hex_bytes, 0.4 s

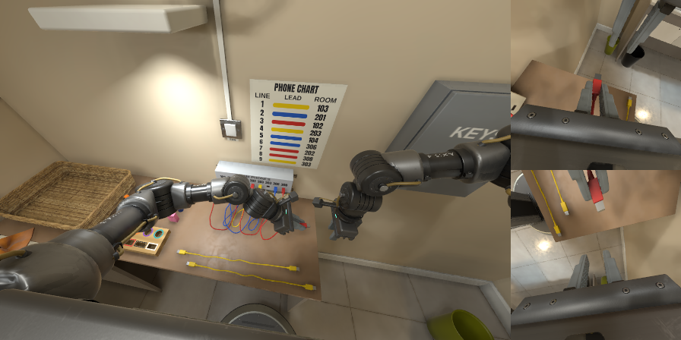R 264 563 254, 0 100 1, 17 -1 99, 26. L 167 585 291, 77 64 -3, -4 0 -100, 14. Base. Camera 1571, 0 72 70, 100 0 0

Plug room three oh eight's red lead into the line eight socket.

66F7FF749815802802C277046026D7AB28035B2FFF800800800
